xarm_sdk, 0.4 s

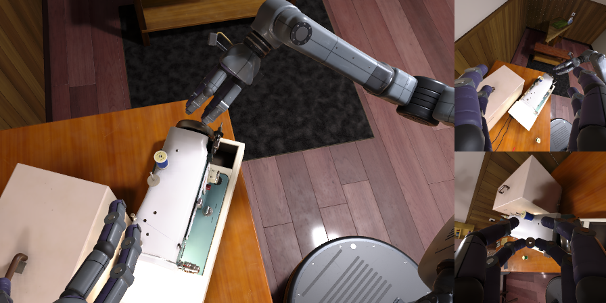R 683 158 388, 6 87 -49, 51 -45 -73, 39, tips 22 -29 176, 22 29 176, -22 17 173, -22 -17 173. L 520 540 717, 73 -44 -53, -42 -89 16, 151, tips 22 88 176, 22 -88 176, -22 -88 176, -22 88 176. Camera 301 485 1254, 28 -31 -91, -72 -69 2
right.set_servo_cartesian([682.6, 158.4, 388.2, -123.6, -28.5, 13.4])
right.set_gripper_position(217)
right.move_thumb(22.1, -28.8, 176.0)
right.move_index(22.1, 29.1, 176.0)
right.move_middle(-22.1, 16.5, 173.0)
right.move_ring(-22.1, -16.9, 173.0)
left.set_servo_cartesian([520.1, 539.6, 716.8, 162.9, -56.6, -10.9])
left.set_gripper_position(850)
left.move_thumb(22.1, 87.6, 175.9)
left.move_index(22.1, -87.7, 175.8)
left.move_middle(-22.1, -87.7, 175.8)
left.move_ring(-22.1, 87.7, 175.8)

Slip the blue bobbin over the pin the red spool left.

right.set_servo_cartesian([674.4, 205.0, 405.5, -132.6, -40.4, 28.7])
right.set_gripper_position(218)
right.move_index(22.1, 29.6, 176.0)
right.move_middle(-22.1, 5.4, 168.6)
right.move_ring(-22.1, -5.8, 168.6)
left.set_servo_cartesian([520.1, 539.6, 716.9, 162.9, -56.6, -11.0])
